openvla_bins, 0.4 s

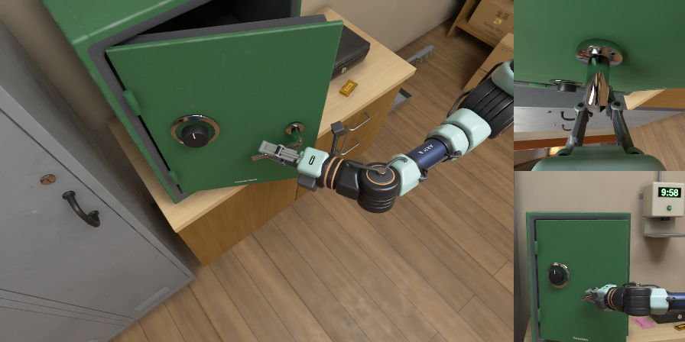R 26 -44 680, -83 -32 45, 35 33 88, 16. Camera 1444, -3 -49 -87

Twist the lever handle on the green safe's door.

116 184 100 130 156 150 0
